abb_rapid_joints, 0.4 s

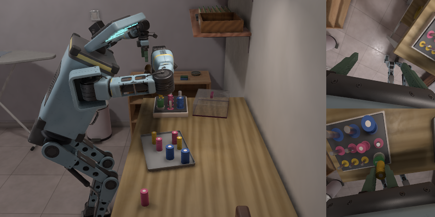R joints 125 19 -79 104 96 -100 99, 449 -36 168, 0 0 -100, -23 -97 0, 23. L joints 137 66 -79 113 -74 109 -130, 437 345 244, 1 0 -100, 0 -100 0, 110. Torso joints 341. Base. Camera 78 -1683 828, 20 88 -42, 97 -24 -3
T_ROB_R: MoveAbsJ [125.0,19.4,-79.5,104.4,96.2,-100.4,99.0], vmax, fine, tool0;
T_ROB_R: g_MoveTo 22.5;
T_ROB_L: MoveAbsJ [136.8,66.5,-79.3,112.9,-74.4,109.5,-130.3], vmax, fine, tool0;
T_ROB_L: g_MoveTo 110.0;
Set_torso [341.0];
Set_base [0.0,0.0,0.0];

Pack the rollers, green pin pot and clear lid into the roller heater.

T_ROB_R: MoveAbsJ [124.6,8.8,-80.5,93.3,93.5,-99.4,98.2], vmax, fine, tool0;
T_ROB_R: g_MoveTo 0.2;
T_ROB_L: MoveAbsJ [136.9,66.4,-79.3,112.9,-74.3,109.5,-130.2], vmax, fine, tool0;
